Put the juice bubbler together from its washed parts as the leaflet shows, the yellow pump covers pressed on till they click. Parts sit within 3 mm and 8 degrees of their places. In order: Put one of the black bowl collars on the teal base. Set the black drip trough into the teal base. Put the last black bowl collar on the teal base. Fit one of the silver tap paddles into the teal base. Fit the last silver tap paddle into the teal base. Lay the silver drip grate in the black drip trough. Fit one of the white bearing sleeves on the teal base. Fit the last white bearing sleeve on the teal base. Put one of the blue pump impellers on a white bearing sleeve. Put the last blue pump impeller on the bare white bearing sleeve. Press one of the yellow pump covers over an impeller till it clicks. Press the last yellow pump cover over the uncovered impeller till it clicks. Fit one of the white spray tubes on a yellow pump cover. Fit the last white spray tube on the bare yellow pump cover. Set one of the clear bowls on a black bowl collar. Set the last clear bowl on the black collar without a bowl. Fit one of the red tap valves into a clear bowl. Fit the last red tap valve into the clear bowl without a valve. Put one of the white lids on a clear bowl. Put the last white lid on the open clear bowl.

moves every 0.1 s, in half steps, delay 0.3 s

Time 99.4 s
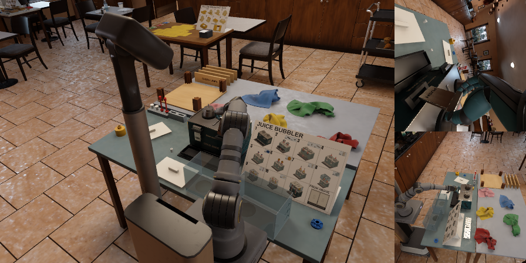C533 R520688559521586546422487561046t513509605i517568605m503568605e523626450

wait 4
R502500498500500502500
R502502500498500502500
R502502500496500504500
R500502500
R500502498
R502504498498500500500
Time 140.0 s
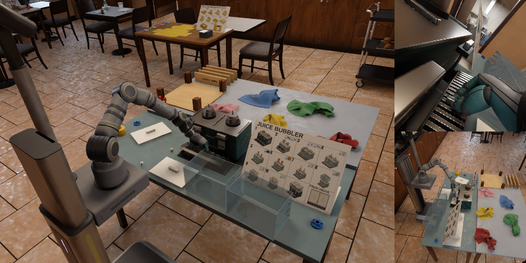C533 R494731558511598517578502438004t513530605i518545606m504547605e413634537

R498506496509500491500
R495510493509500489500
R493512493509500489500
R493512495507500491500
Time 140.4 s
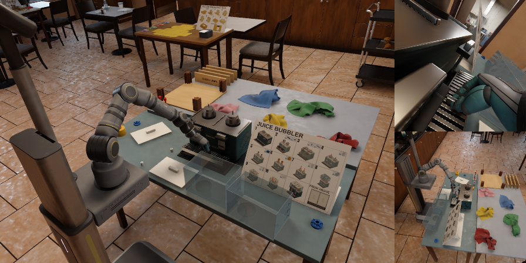C533 R495732558514597519578501438004t513530605i518545606m504547605e412635538

R494514497507500493500
R496514496
R500512498
R500510498
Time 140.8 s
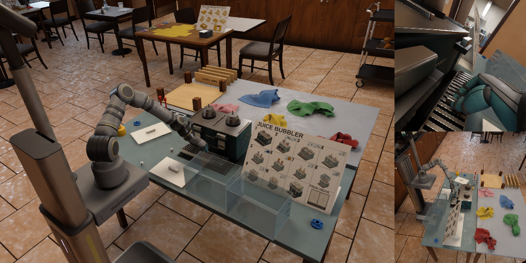C533 R493734557520595524578499438004t513530605i518545606m504547605e408637540

R502508498t502511496i499492497m500497499
Rt501504499i500497499m500499500
Rt500499500i500501500m500501500
Rt500499500i500501500m500502500
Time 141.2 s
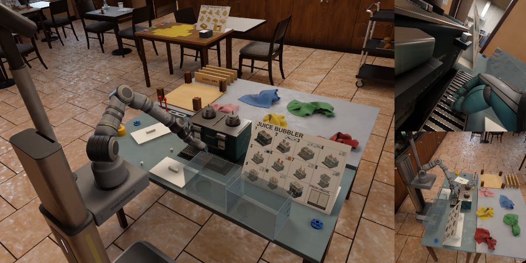C533 R493736557521595525578499438004t513530605i518546606m504547605e408639541

Rt500498500i500502500m500502500
Rt500498500i500502500m500503500
Rt500495500i500507500m500506500
R500500500t500494500i500508500m500506500
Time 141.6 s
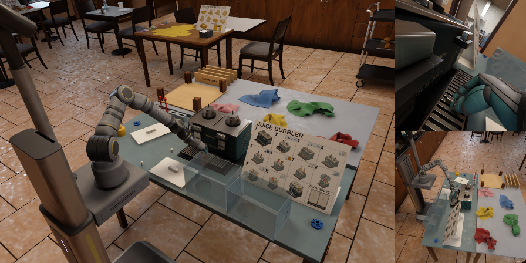C533 R493737557521595525578499438008t513528605i518547606m504549605e408639541

Rt500496500
Rt500498499i499503499
hold
hold
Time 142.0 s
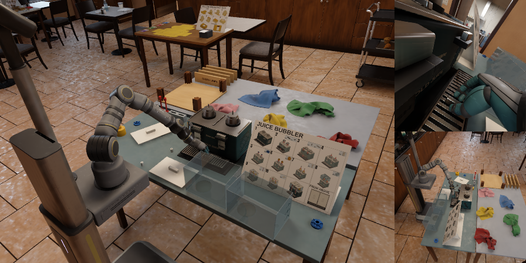C533 R493737557521595525578499438019t513523605i519555606m504555605e408639541

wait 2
R500484500t500498500i500502500m500502499
R492466499
R466450498496500504500m500502500
R434448496493500505500
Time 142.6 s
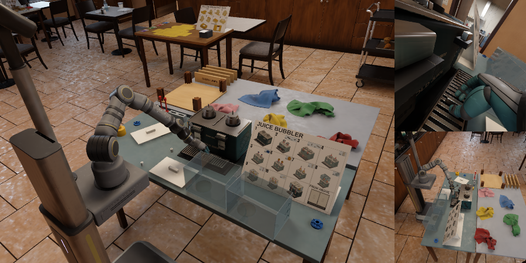C533 R493736557521595525578499438021t513522604i518556605m504556605e408639541

R402460497489500509500
R382478496489500509500
R369494497489498511500
R367504497489498511500
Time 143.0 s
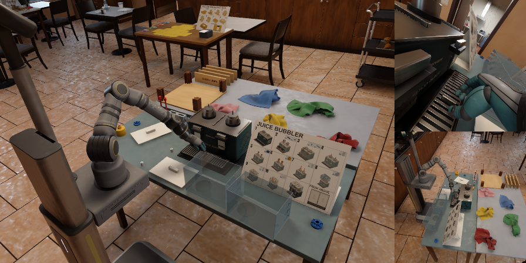C533 R484728557518596522578499438024t513521604i518557605m504558605e401631538

R366510496489500511500
R366512495487500511500e442480475
R366514495487500511500e449482474
R368514495487500511500e455484475
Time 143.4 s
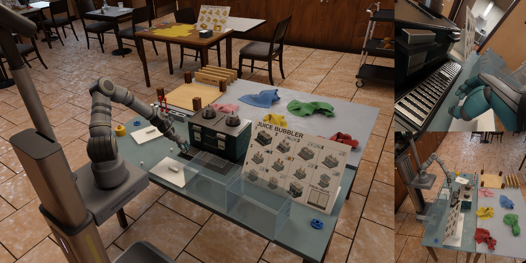C533 R462728556513598516579500439024t513521604i518557605m504558605e388625534

R367516497489500511500
R367516497489500511500
R372518495489500511500
R380520496489498509500
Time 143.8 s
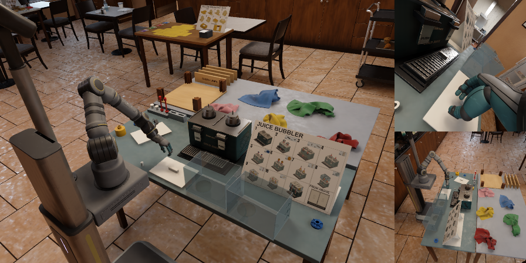C533 R439730555507599509579500439024t513521604i518557605m504558605e379623529

R402520497491500509500
R424520497491500507500
R450518498
R468516498496500504500
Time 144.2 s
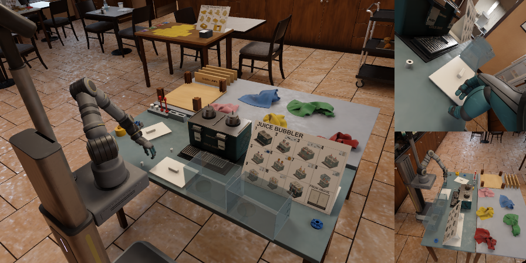C533 R418734554503600503580500440024t513521604i518557605m504558605e373623527

R482512500
R488508501
hold
hold
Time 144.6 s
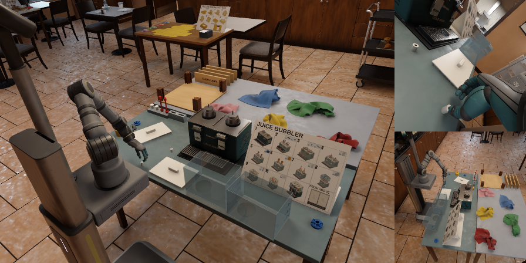C533 R410736554501600500580500439024t513521604i518557605m504558605e371624527

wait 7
R502512500
R502524500
R502532500
R502528500
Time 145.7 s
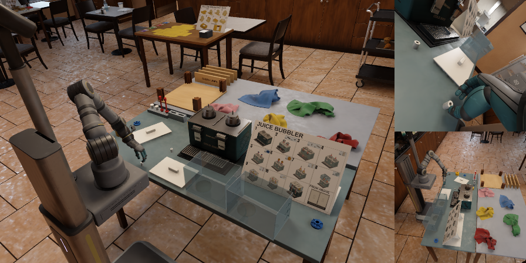C533 R409737554500600500580500439024t513521604i518557605m504558605e370625528

R502520500
R502514498
hold
hold
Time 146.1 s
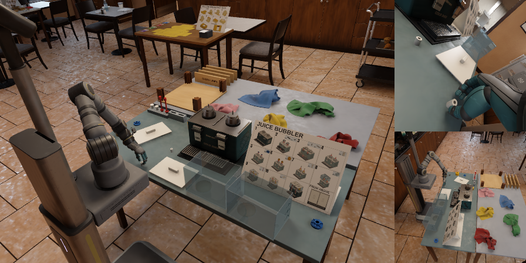C533 R409742554500600500580500439024t513521604i518557605m504558605e370629530

hold
R502500500500498502500t500503500i500499500m500497500
Rt500505500i500496500m500495500
Rt500505500
Rt500504500i500496500m500495500
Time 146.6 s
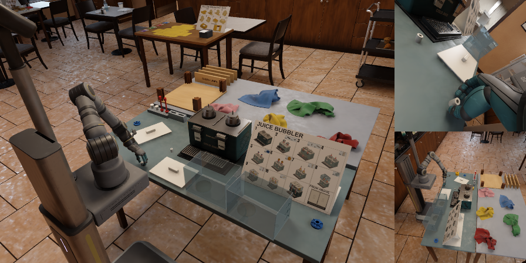C533 R410743554500600500580500439024t513521604i518557605m504558605e370629531

Rt500504500i500496500m500495500
Rt500504500i500496500m500495500
Rt500504500i500496500m500495500
Rt500504500i500496500m500494500
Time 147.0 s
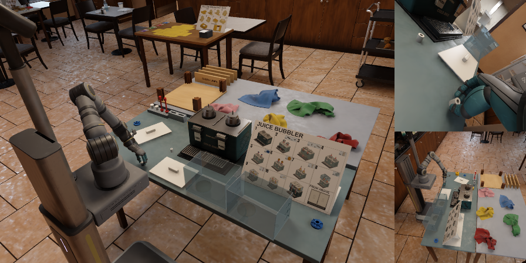C533 R410743554499600500580500440014t513526604i518553605m504552605e370629531

Rt500499500i500496500m500500499
Rt500502499i500499500m500498499
Rt500507498i500498499m500498498
Rt500507498i500500499m500498499
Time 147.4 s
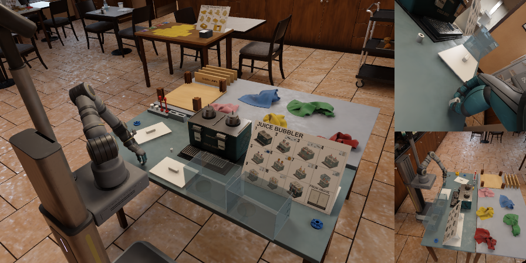C533 R410743554499600500580500440008t513528605i518549605m504548606e370629531

Ri500499499
Rt500504499
Ri500497499m500497499
hold
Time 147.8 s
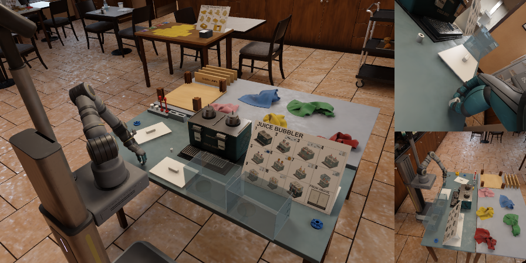C533 R410743554499600500580500440007t513529604i518549605m504548605e370629531

hold
R506484503500498500500
R513466506500494500500
R536446518500484500500
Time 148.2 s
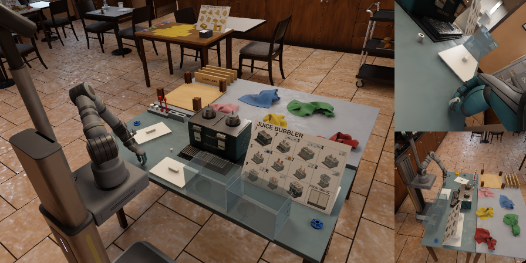C533 R410743554499600500580500440007t513529604i518549605m504548605e370629531

R559434529500474500500
R584428540500466500500
R595424547500462500500
R603424550500460500500
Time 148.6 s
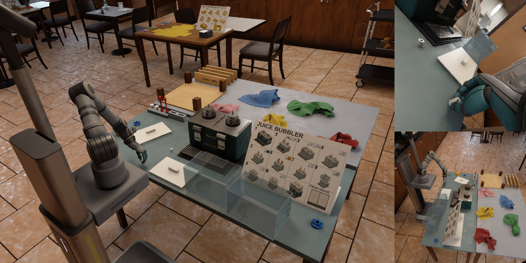C533 R413738556500600500583500444007t513529604i518549605m504548605e372625528

R605424552500458500500t500505499
R605426552500458500500t500506498
R605426552500458500500
R604428554502458500500
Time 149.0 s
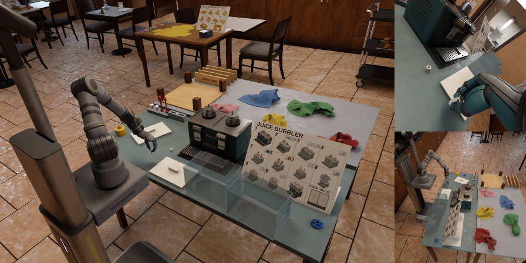C533 R428725564499600499593501464007t513529604i518549605m504548605e379618525

R607426553502458498500
R607428553502458498500t500505499
R607426553500458498500i499497499
R605426552500458500500
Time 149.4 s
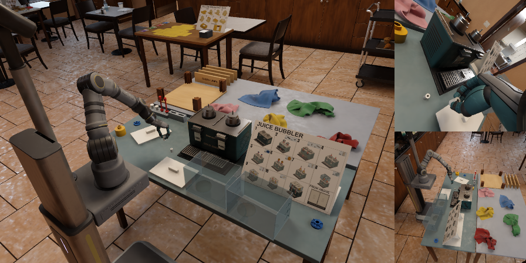C533 R446712573499600499599501488007t513529604i518549605m504548605e389614523

R605426552500458500500
R605426552500458500500
R606426555502458500500
R606428555502458500500
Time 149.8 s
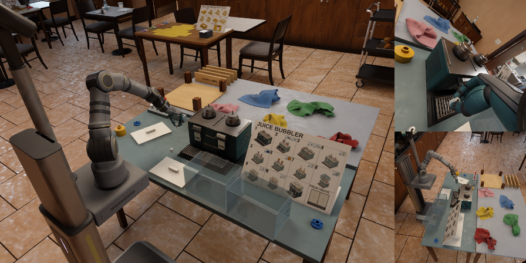C533 R464700582499600499599501513007t513529605i517549605m503548605e400613522

R607430553502458500500
R603434552500458500500
R599440552502460500500
R585458546502466500500
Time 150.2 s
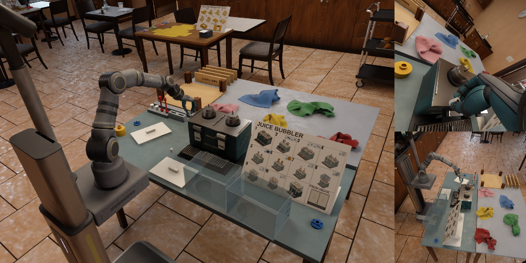C533 R481687592500600499593501537007t513529605i517549605m503548605e413616522

R569476534502474500500
R544498523502482500500
R527510513502490500500
R511516505502494500500m500498500
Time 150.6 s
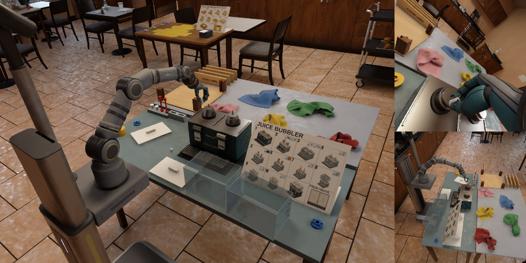C533 R499677601500600498582501558007t513529605i517549605m503548605e428627525

R504514502t500504499i500498500
hold
Rm500498499
hold
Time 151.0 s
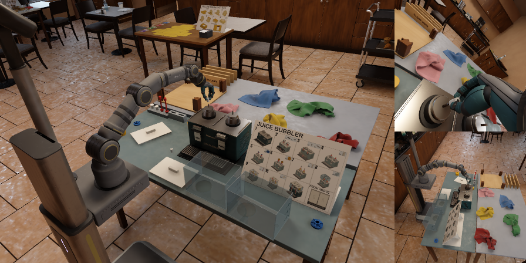C533 R502679602500600499579501561007t513529605i517549605m503548606e431631526

hold
hold
hold
hold
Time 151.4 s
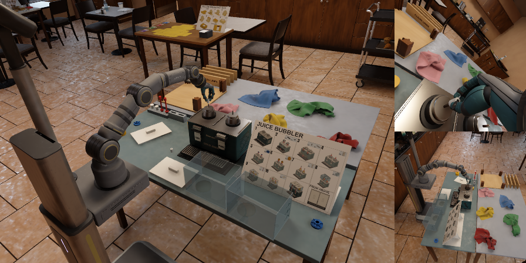C533 R502680602500600499579501562007t513529605i517549605m503548606e431631526

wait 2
R502502498
R504504498
R504506498
R502506498
R502506498
R500506498
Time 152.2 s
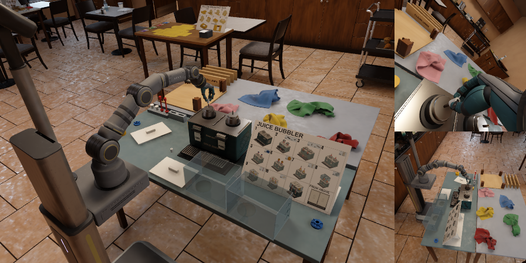C533 R502680602500600499579501562007t513529605i517549605m503548606e432631526

R502508500
R500510500
hold
R500504498
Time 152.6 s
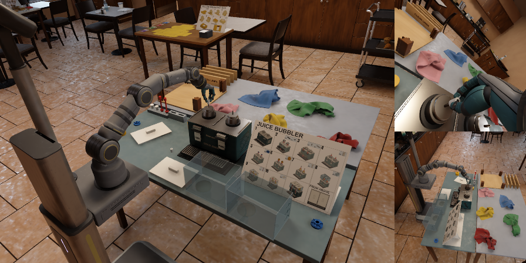C533 R503682602500600499579501562007t513529605i517549605m503548606e432631526

hold
Rt499504499i500497499
hold
hold
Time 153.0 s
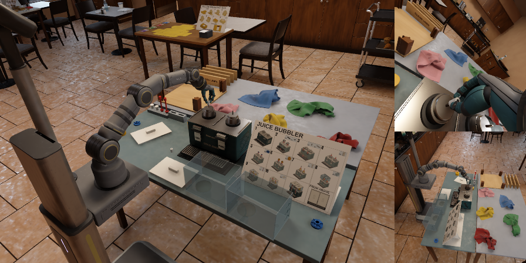C533 R502683602500600499579501562007t513529605i517549605m503548606e432631526

hold
R500504500500500496500
R500508500499500492500
R498514498499500490500
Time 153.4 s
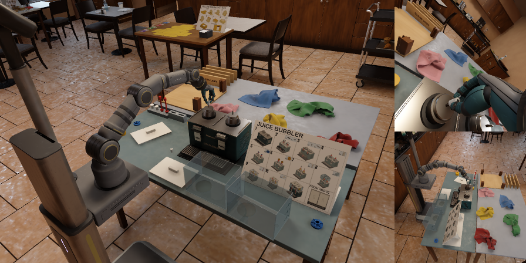C533 R503683602500600499579501562007t512529605i518549605m503548606e432631526

R498516498499500490500
R498518498501500492500
R500516498501500494500
R500514498
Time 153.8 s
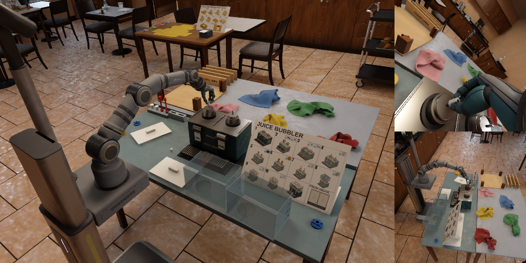C533 R502685602504600499579497562007t512529605i518549605m503548606e430630526

R502510498t500503499i500499499
Rt500501500i500499500m500499500
Rt500499500i500501500m500501500
Rt500499500i500501500m500502500
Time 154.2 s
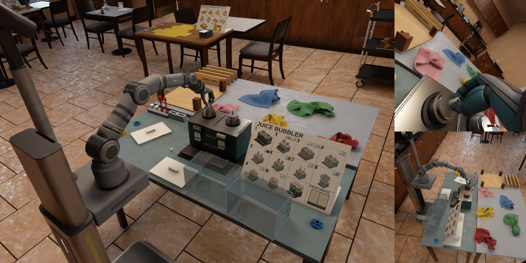C533 R502687602508600499579495562007t512529605i518549605m503548606e429629526

Rt500498500i500502500m500503500
Rt500497500i500503500m500503500
Rt500494500i500506500m500507500
Ri500506500m500507500
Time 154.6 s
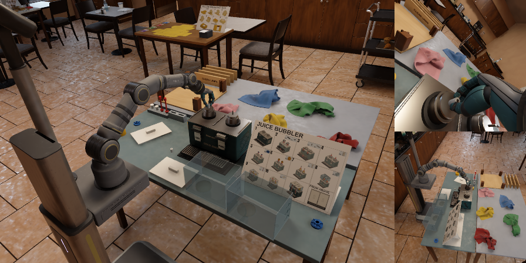C533 R502688602508600499579495562010t513527605i518550605m503549606e429629526

Ri500504500
Rt500499499
Rm500500499
hold
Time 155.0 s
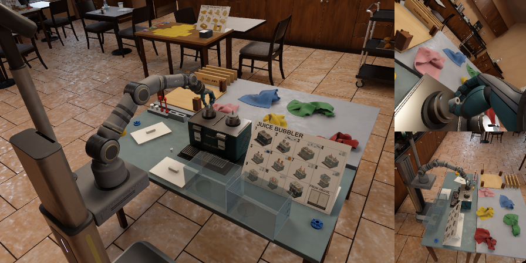C533 R502688602508600499579495562021t512522605i518556605m503556606e429629526

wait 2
R500484500
R494468497t500499500i500501500m500501500
R471454489
R444454477500500502500
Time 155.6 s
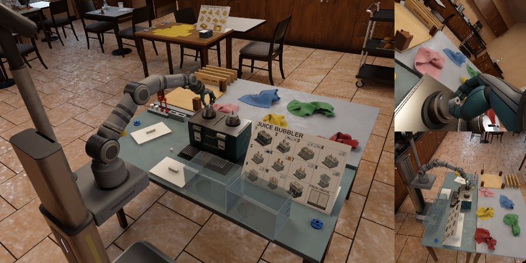C533 R502687602507600499579495562022t513522604i518556605m503556605e429629526

R413472466
R394496458502500504500
R386522455
R386540455500500504500
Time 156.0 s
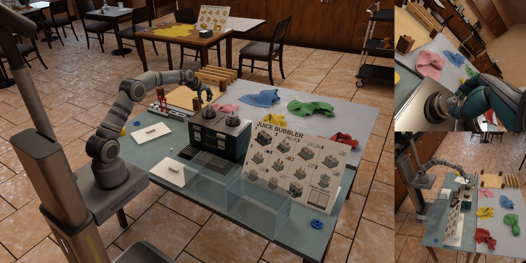C533 R495680599507600499579495562024t512521604i518557605m503557605e423621522

R392556455500500504500
R400570458
R410582463500502504500
R419592468499502506500
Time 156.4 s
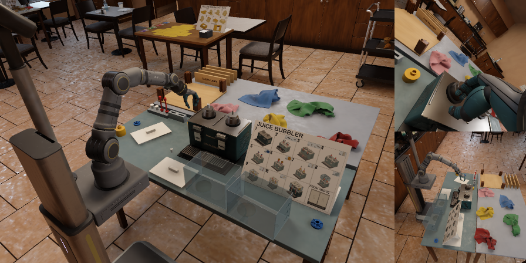C533 R476686592506600500579495562024t512521604i518557605m503557605e410610515

R431604472
R440610475500500504500
R448616478500500504500
R452616480
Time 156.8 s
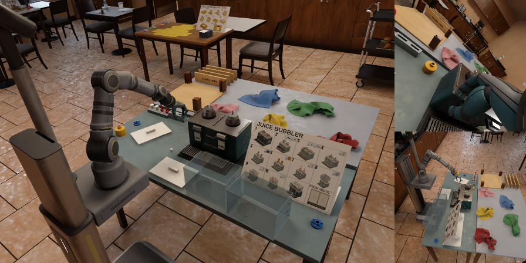C533 R461701586503600500579497561024t512521604i518557605m503557605e402609516

R458612481
R464604484500500502500
R473584487
R479566490
